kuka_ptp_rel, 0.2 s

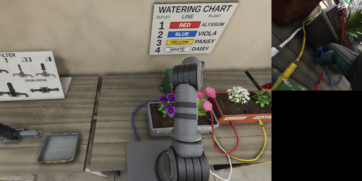R joints 1 53 -33 81 24 80 141, 438 -163 889, 22 17 -96, -97 8 -21, 0, tips 13 48 99, 19 40 104, 4 34 100. Torso joints 595. Base. Head -3 53. Camera 14 155 1558, 60 -3 -80, -5 -100 0

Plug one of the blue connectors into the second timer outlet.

PTP_REL {A1 2.12, A2 1.49, A3 0.72, A4 -1.06, A5 2.05, A6 0.80, A7 0.40}
